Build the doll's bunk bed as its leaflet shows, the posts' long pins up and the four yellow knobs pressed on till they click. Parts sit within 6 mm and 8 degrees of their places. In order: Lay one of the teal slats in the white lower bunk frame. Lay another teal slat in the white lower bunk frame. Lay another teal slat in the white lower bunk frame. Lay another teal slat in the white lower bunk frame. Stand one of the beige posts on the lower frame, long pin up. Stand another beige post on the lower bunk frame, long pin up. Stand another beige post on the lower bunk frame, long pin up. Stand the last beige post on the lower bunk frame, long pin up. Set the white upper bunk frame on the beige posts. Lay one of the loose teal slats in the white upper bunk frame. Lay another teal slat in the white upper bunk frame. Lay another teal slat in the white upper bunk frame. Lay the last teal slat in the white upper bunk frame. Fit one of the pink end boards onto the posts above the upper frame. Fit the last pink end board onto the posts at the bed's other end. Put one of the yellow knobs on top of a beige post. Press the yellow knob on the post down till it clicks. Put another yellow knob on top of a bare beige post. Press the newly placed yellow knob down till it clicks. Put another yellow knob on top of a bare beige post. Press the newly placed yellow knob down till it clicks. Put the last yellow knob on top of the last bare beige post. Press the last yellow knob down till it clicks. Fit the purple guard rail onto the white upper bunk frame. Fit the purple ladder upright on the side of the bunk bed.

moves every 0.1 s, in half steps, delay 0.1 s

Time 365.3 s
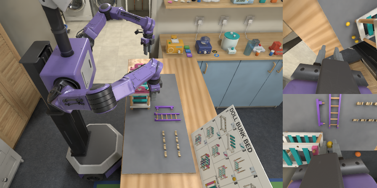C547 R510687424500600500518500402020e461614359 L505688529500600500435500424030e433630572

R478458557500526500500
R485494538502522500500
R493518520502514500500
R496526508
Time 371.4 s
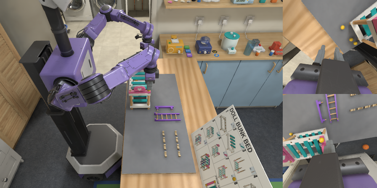C547 R506676420500600500501500400000e454611352 L506696520506599491422499438033e434635573

R504530364e456540409 L502566430478540487500
R504530366e454544413 L502568432478540487500
R502532364 L502568436480538489500
R502532366 L504566444480536489500
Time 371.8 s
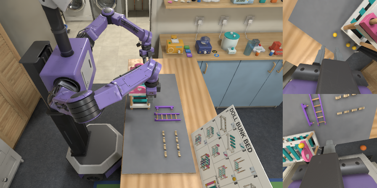C547 R507681399500600500501500400000e447617338 L507707510510597478410499456033e437639573

R503530374 L503562454484528492500
R503528384498498500500e457546445 L503558466488522494500
R503522402e465542457 L503546476492512496500
R504518420 L504534484
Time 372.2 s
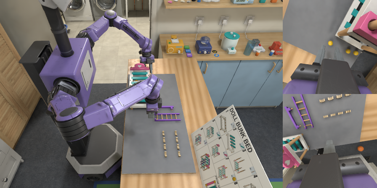C547 R508685379500600500501500400000e440624328 L507717502509594469404500471033e440643571

R502514442 L502520492498502498500
R501510462
R499506480
R500502490
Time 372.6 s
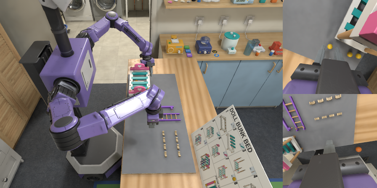C547 R508688370500600500502500400000e437628325 L507720501509594467404500473033e441644571

R500500496500500500500
hold
hold
hold
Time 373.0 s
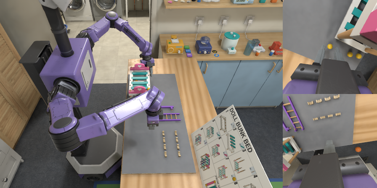C547 R508688369500600500502500400000e437628325 L507720501510594467404500473033e441644571

L500506496
L500514494
L500524490
L502532488
